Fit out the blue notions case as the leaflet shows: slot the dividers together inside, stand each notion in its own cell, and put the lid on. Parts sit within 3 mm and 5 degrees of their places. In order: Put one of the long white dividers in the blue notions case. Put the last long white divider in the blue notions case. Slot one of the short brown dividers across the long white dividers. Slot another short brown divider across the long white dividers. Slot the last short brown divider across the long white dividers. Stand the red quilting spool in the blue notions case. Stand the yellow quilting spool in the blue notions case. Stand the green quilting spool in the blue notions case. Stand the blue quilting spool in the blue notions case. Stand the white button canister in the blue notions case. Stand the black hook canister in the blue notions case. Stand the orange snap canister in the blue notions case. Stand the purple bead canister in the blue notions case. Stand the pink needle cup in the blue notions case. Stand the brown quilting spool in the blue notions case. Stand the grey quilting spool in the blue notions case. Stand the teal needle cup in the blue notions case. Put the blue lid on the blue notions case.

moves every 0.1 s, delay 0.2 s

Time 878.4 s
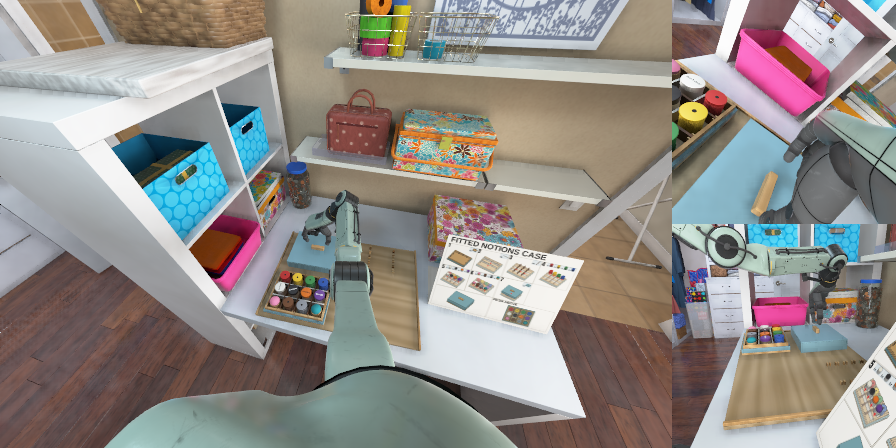C546 R478690410500600500402500521048t519510648i519601650m508552590r487549579e508626323 E533546

R500518500501500500500i500495500
R500513500t500505500i500495500
R500508500t500504500i500495500
Rt500504500i500495500
R500501500t501500500i500499500
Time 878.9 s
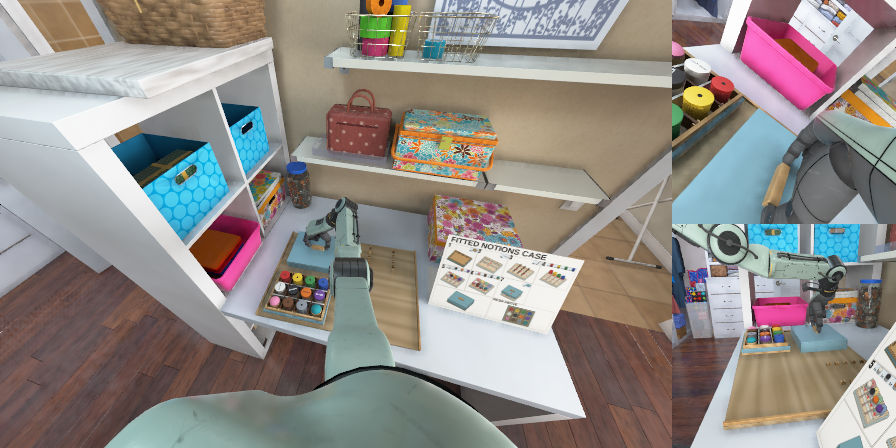C546 R479699409500600500402500520038t519517648i519595650m508552590r487549579e508623325 E533546

Rt501505500i501494500m500500499r500500499
Rt501511499i502489499m500500496r500500496
Rt501515498i502485498
Rm500500496r500500496
Rt500516498i501484498m500500496r500500497
Rm500500496r500500497
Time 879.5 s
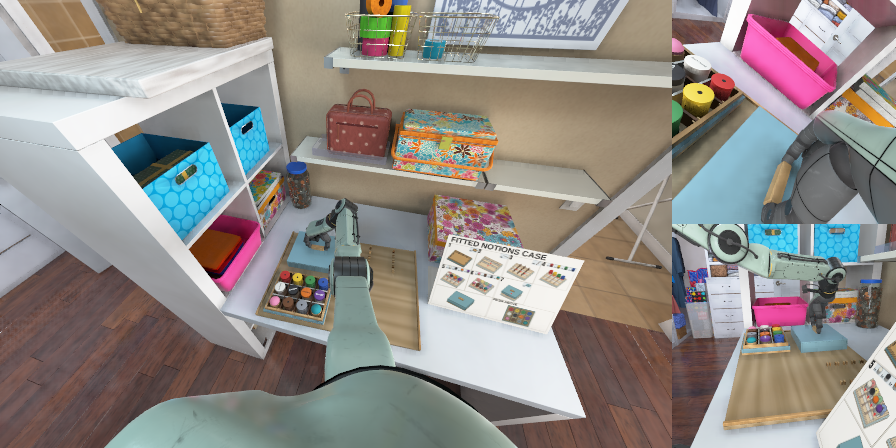C546 R479700410500600500402500520035t520519648i520593650m508552586r487549576e508623325 E533546

R500499500t501516498m500500496r500501497
R500492500m500500496r500501497
R500482500
R500473499m500500497r500501497
R499468496
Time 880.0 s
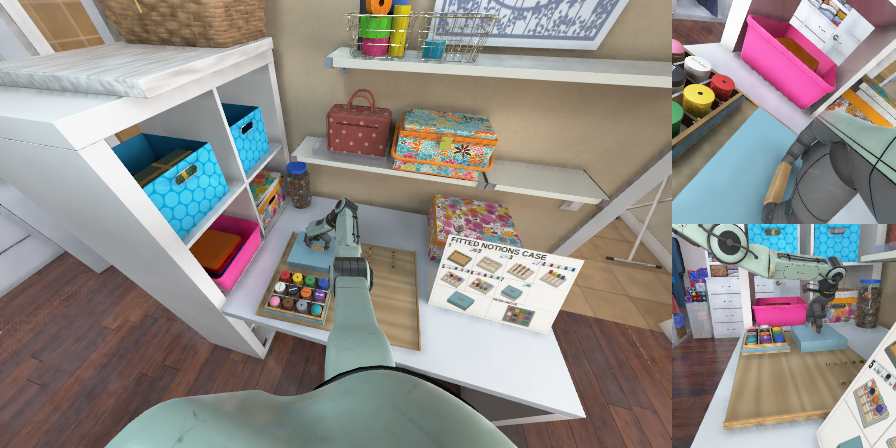C546 R479698409500600500402500520034t519519649i519593650m508552579r487550571e508625323 E533546

R497469489m500501498
R495473483r499501499
R494480477500500501500
R493485471
R492489467
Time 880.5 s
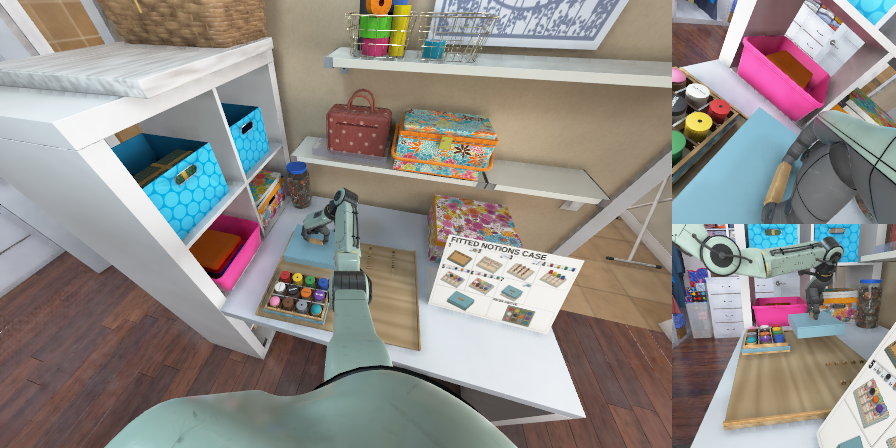C546 R478683405501600501402500520035t519519649i519593650m508553576r486551568e507632318 E533546

R490493462500500501500
R488497457
R487499452
R487500450500500501500
R487502451
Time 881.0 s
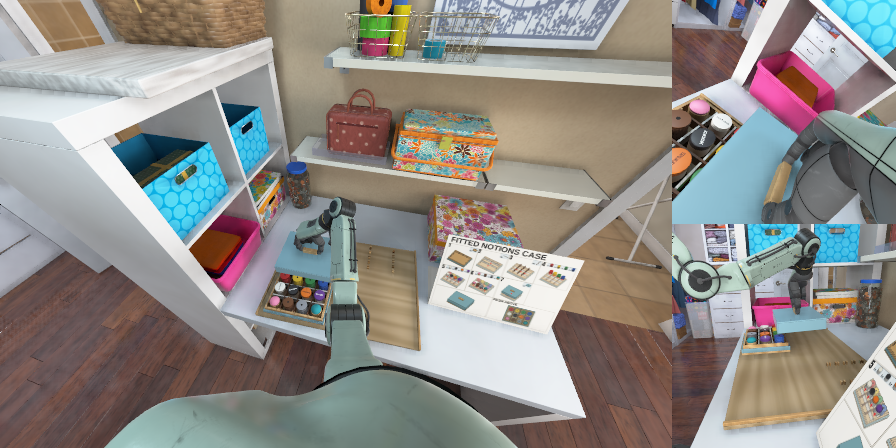C546 R472678383499600503402499520035t519519649i519593650m508553576r486551568e505650297 E533546

R488504455499500501500
R490508461499500501500
R491513468
R494516480
R498517492
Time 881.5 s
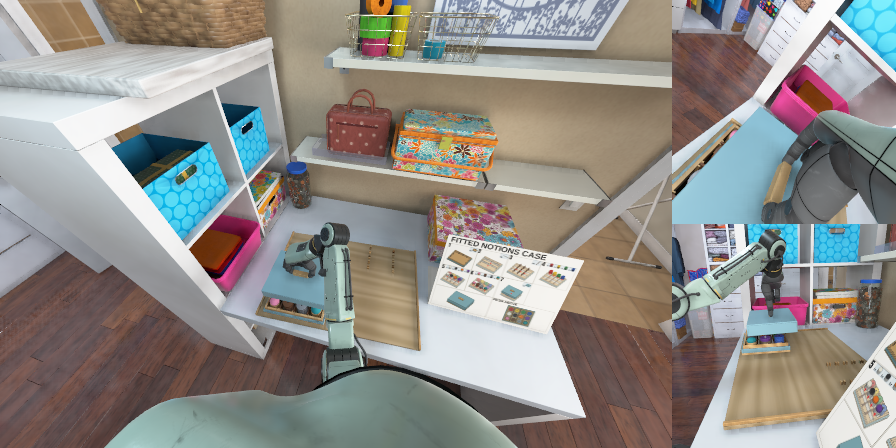C546 R466680359498600504402497521035t519519649i519593650m508553576r486551568e504661276 E533546

R500512498
R500504500
hold
hold
R499501499501500500500
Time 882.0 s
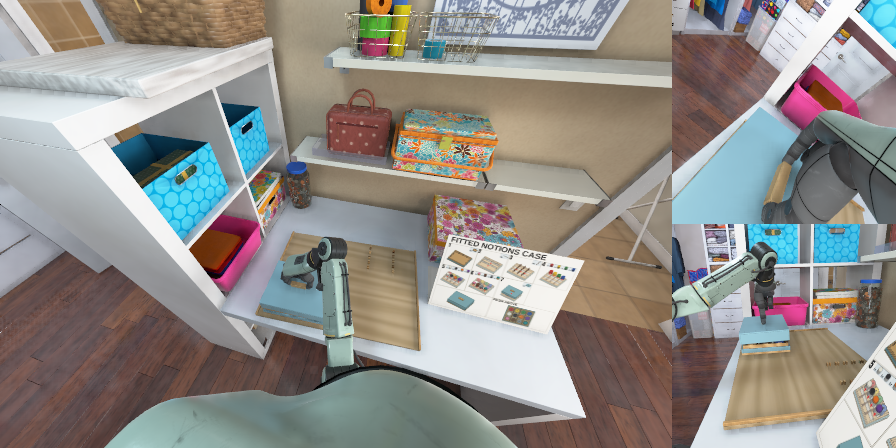C546 R465686355498600503402497521035t519519649i519593650m508553576r486551568e504662273 E533546

R499503499502499500500
R499505499
R500506500t500516498m500501499
R500506500
R499504501
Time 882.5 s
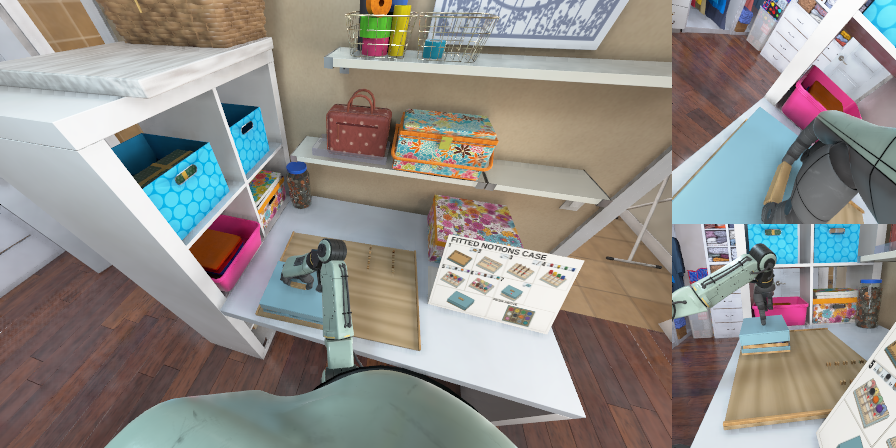C546 R464688355498600505402497520035t519519649i519593650m508553576r486551568e504662271 E533546

R499502502
R499501503499500499500
R498502502
R498504502498500499500
R499505501498500499500
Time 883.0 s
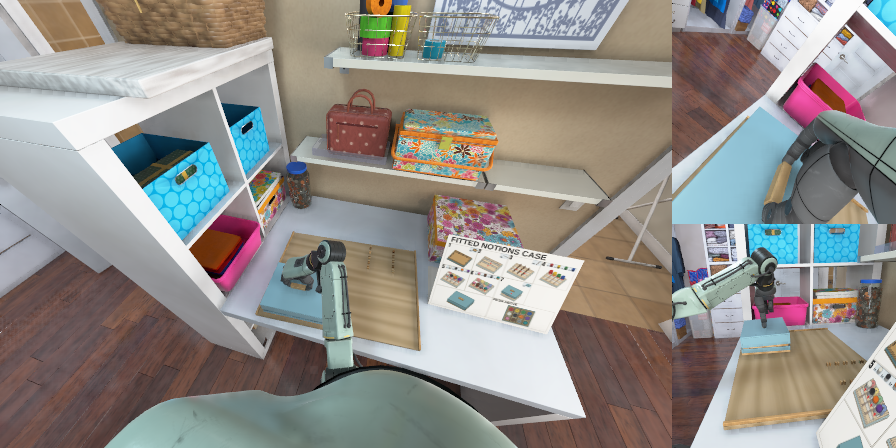C546 R464691356498600504402498520035t519519649i519593650m508554575r486551568e503662272 E533546

R500505500t500512498i502488498
R500504500500500500500t500504500i501496500
R500503499t500499500i500501500
hold
Ri500501500
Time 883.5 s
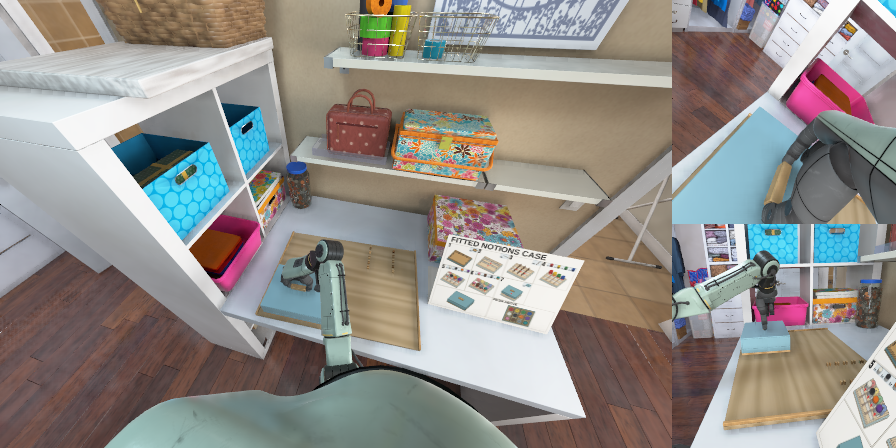C546 R463693356500600502402500520037t519518649i519593650m508554575r486551568e503662273 E533546

Rt500499500i500501500
Rt500497500i500503500
Rt500493500i500507500m500499504r500499503
Ri500510500m500498508r501498507
Rm500498509r501497508
Rt501499500m500500508r500499507
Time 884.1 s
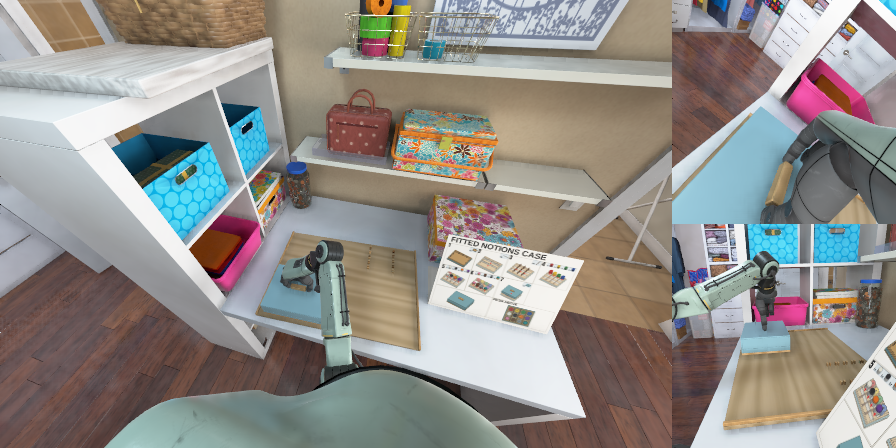C546 R463694356500600502402499520045t519512649i519599650m508553578r486551569e503662273 E533546

R501498500t501496500i501502500m500500506r500499505
R501496500t500492500i500504500r500500503
R500488500t500494500i500503500
R500480500r500500501
R504472500m500500501
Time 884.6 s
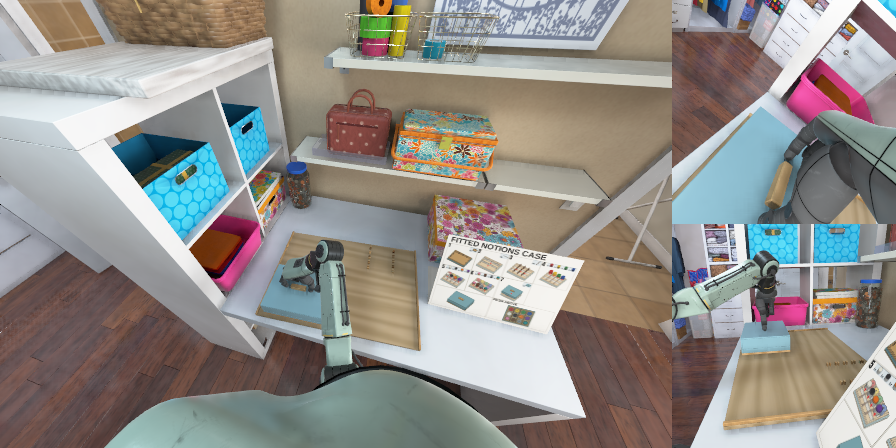C546 R464692356500600502402500520056t519505649i519607650m508552589r487548579e503662273 E533546

R509468499
R516470497
R522475495
R523482495
R520489496
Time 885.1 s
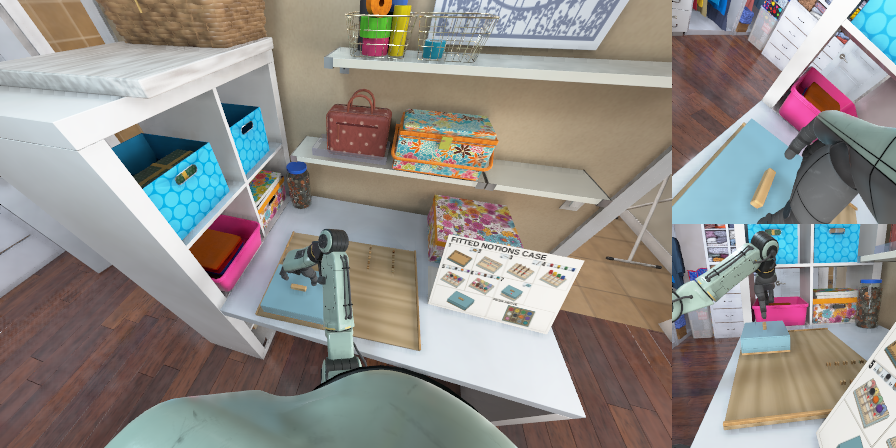C546 R468678355500600502402499520057t520504649i519608650m508552590r487548580e504661277 E533546

R512495498
hold
hold
hold
hold
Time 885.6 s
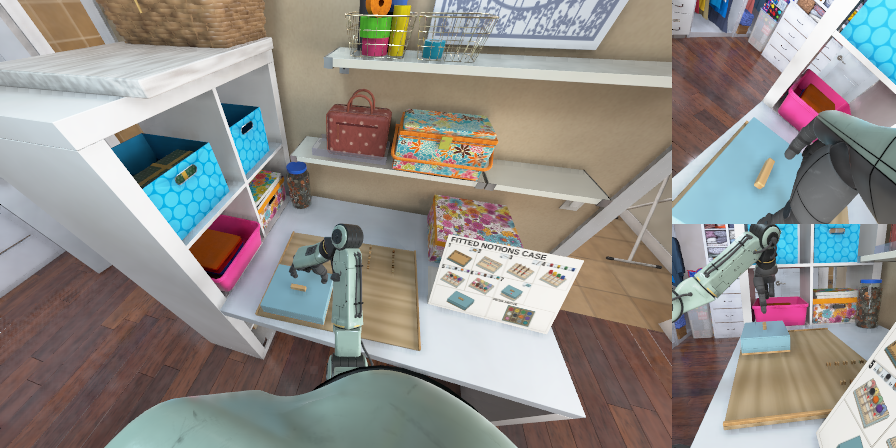C546 R476673353500600502402499520057t520504649i519608650m508552590r487548580e507660278 E533546

hold
hold
hold
hold
hold
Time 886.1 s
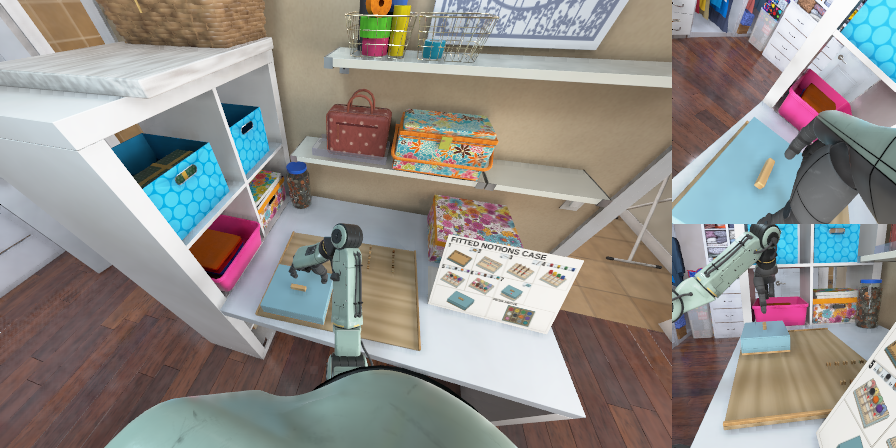C546 R476673353500600502402500520057t520504649i519608650m508552590r487548580e507660278 E533546

hold
hold
hold
hold
hold
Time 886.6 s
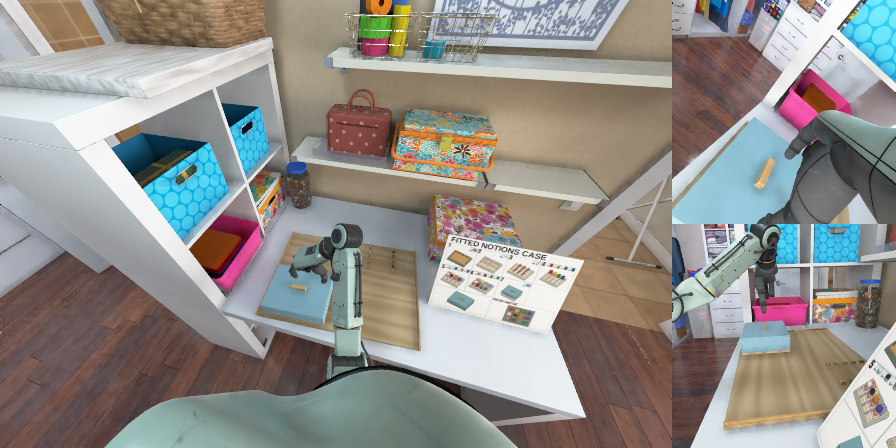C546 R476673353500600502402500520057t520504649i519608650m508552590r487548580e507660278 E533546

done
